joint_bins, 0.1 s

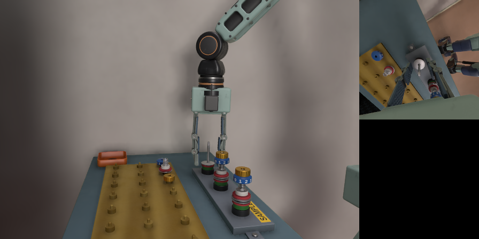R joints 51 20 13 115 -6 46 -110, 359 -275 911, 0 0 -100, -97 25 -1, 46. Torso joints 304. Base. Camera 568 377 1125, -19 -97 -17, -98 20 1

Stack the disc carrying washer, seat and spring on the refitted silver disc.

129 124 129 127 129 133 127 85 128 128 128 128
